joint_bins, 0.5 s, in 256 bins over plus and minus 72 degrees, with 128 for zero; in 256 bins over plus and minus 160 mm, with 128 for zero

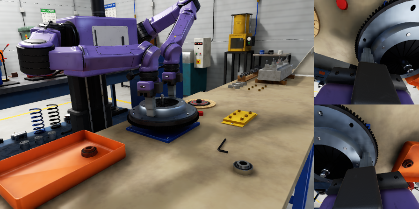R joints 76 39 92 112 -69 -107 91, 433 -95 99, 0 0 -100, 27 -96 0, 0. L joints 125 28 43 126 -62 -59 112, 374 110 99, 0 0 -100, 27 -96 0, 0. Torso joints 787. Base. Camera 983 -679 361, -64 72 -28, 76 65 -5

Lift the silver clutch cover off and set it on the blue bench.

128 125 127 127 128 128 130 0 125 125 131 125 129 127 129 0 128 128 128 128
